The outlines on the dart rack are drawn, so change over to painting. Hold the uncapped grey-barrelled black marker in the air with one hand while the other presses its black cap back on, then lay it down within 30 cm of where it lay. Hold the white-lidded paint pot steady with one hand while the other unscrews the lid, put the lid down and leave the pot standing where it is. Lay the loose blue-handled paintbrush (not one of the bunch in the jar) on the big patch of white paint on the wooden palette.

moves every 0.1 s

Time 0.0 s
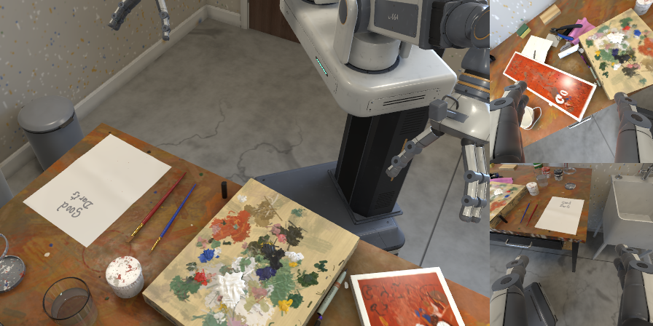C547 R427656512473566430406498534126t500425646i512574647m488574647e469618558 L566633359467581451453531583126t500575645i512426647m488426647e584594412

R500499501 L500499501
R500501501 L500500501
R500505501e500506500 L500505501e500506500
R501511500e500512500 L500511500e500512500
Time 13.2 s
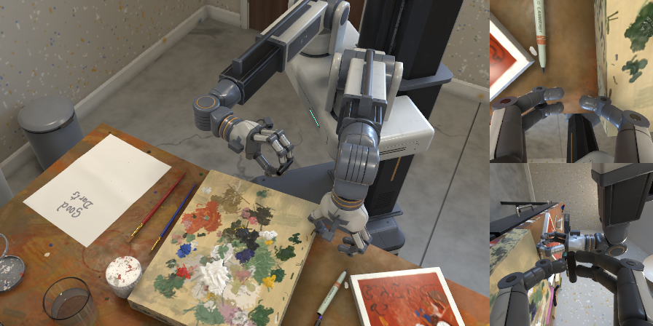C547 R519675407574501433509401509009t500486629i512512630m488512631e488673470 L542700378499600500419500559020t500520630i512483630m488483630e549646401

R519503498480497517500 L497499503
R513502499486498512500 L497499489
R508502500491499508500 L495499476
R504500500t500504499m500495497 L494499468t500500501
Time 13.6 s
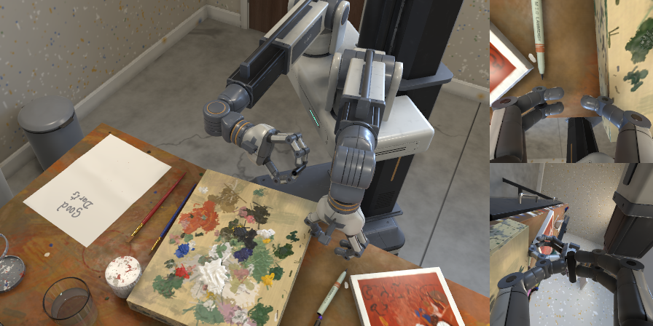C547 R525676406576501435528409531009t500486629i512512630m488512631e492674468 L540700374500600500419500559022t500522631i512483630m488483630e547646397

L494499465t500498499
R500499501500500500500 L494499464t500497499
L493499464
L493499465
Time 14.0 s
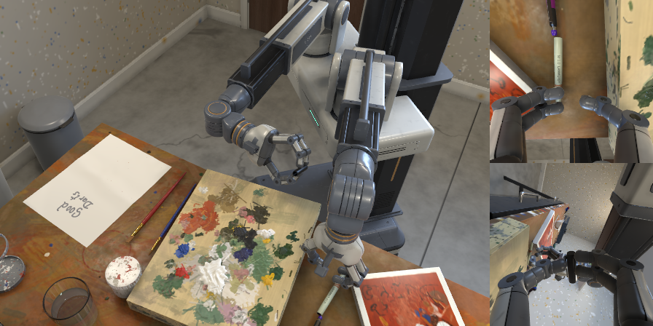C547 R525676406576501435529410532009t500486629i512512630m488512630e492674468 L537700358500600500419500559020t500519630i512483630m488483630e543645381

L494499467
L495502475
L495506484
L497504494
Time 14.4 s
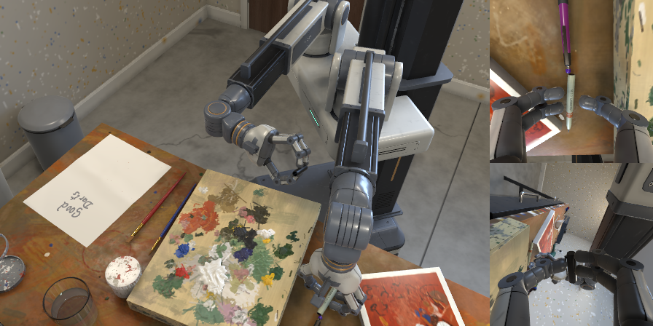C547 R525676406576501435529409531009t500486629i512512630m488512630e492674468 L534702347500600500419500559019t500519630i512483630m488483630e541646370

L499501499
hold
hold
hold
L500500501
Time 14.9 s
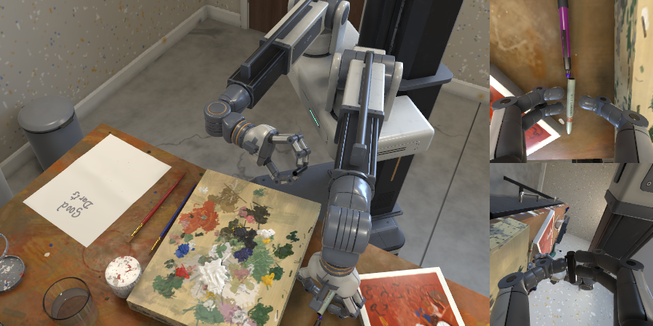C547 R525676406576501435529409531009t500486629i512512630m488512630e492674468 L533702346500600500419500559019t500519630i512483630m488483630e540647370

L500502500
L500503500
L500504501
L500504501
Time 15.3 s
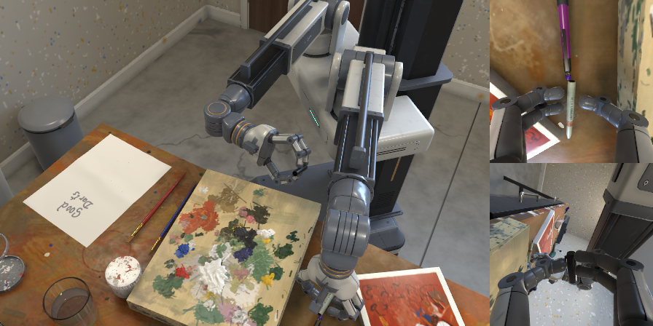C547 R525676406576501435529409531009t500486629i512512630m488512630e492674468 L533704346500600500419500559019t500519630i512483630m488483630e540648370

L500504501
L500503501
L500504501
L500504501
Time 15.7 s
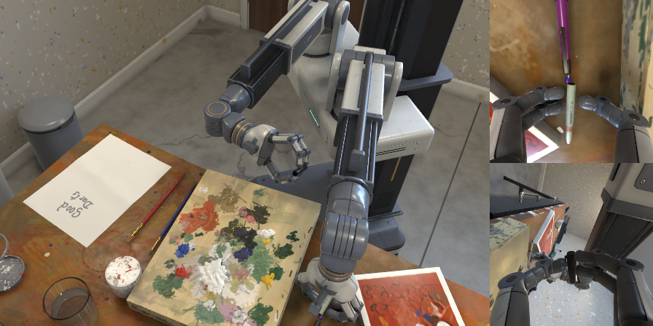C547 R525676406576501435529409531009t500486629i512512630m488512630e492674468 L533707346500600500419500559019t500519629i512483630m488483630e540650370

L500504501
L501498501
Li500500501m500500501
hold
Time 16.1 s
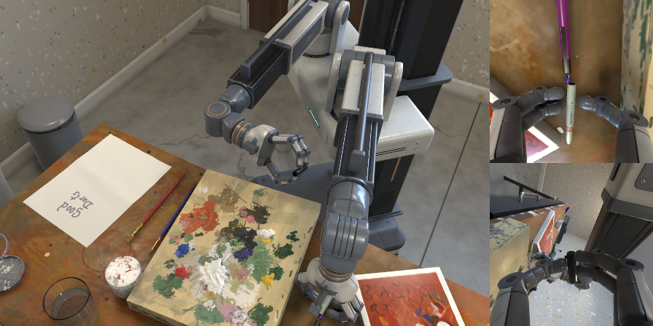C547 R525676406576501435529409531009t500486629i512512630m488512630e492674468 L533706346500600500419500559019t500519630i512483631m488483631e540650370

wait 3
Lt500495500i500505500m500505500
L500499501
Li500505500m500505500
L500500501t500496500i500505500m500505500
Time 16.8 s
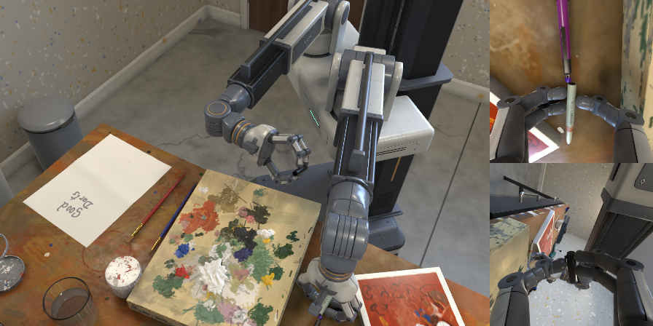C547 R525676406576501435529409531009t500486629i512512630m488512630e492674468 L533706346500600500419500559010t500514630i512487631m488487631e540650370

Li500505500m500505500
Lt500502500i500501500m500501500
Lt500499498i500501499m500501499
L500499501t500497497i500503498m500503498
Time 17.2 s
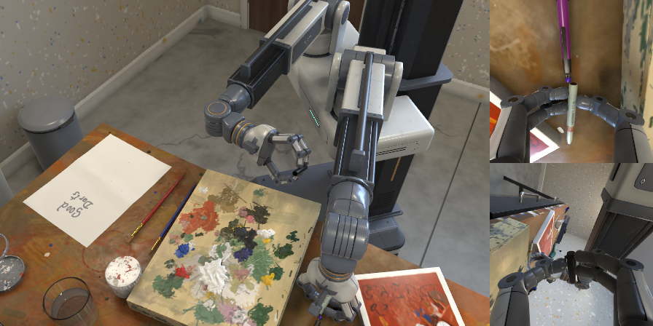C547 R525676406576501435529409531009t500486629i512512630m488512630e492674468 L533707346500600500419500559008t500514629i512489631m488489631e540650370

Lt500494497i500504498m500504498
Lm500504498
Lt500494497i500505498m500505498
hold
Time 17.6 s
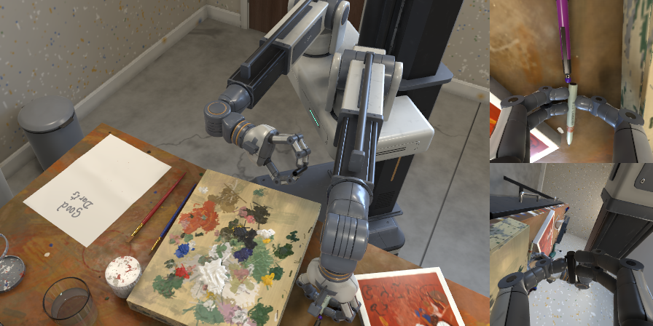C547 R525676406576501435529409531009t500486629i512512630m488512630e492674468 L533707346500600500419500559006t500513629i512490630m488489630e540650370

hold
L500493501500500499500
L500485501
L500476501
